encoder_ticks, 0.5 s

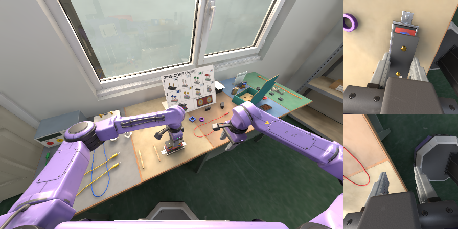R joints 73 72 108 125 48 116 -87, 413 -268 884, 0 0 -100, -98 -18 0, 51. L joints 79 18 93 96 -64 -111 47, 452 -12 833, 0 0 -100, -91 -41 0, 39. Torso joints 678. Base. Head 0 47. Camera 130 0 1394, 68 0 -73, 0 -100 0
2875,2865,3280,3470,2589,3368,1056,51,2947,2255,3110,3138,1314,788,2588,39,678,0,0,2048,2049,2583

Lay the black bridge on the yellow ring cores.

2874,2865,3280,3470,2589,3368,1056,51,2936,2254,3102,3135,1295,803,2578,33,678,0,0,2048,2050,2583
